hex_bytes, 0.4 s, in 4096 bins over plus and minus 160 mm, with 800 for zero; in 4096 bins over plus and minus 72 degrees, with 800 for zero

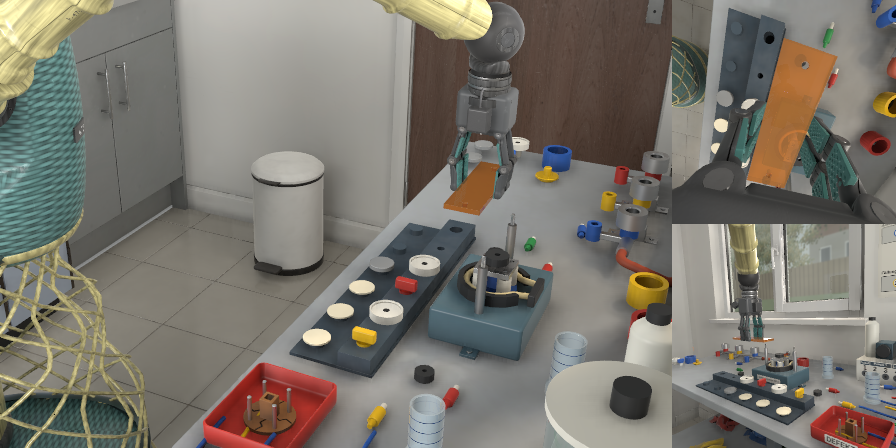R 231 557 1282, 0 100 1, 90 0 -43, 55. Camera 747, 0 45 90, 100 -1 0

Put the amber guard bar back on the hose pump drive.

3E5A0A7CB800800800930
